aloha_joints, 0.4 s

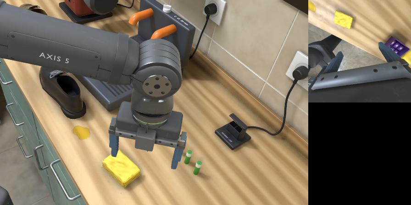R joints 80 13 90 0 78 -80, 101 -439 218, 0 0 -100, 0 -100 0, 110. Camera -277 -470 753, 70 5 -71, 17 -98 10
[1.388, 0.220, 1.568, 0.000, 1.353, -1.388, 1.00]

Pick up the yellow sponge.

[1.359, 0.216, 1.601, 0.000, 1.324, -1.176, 1.00]
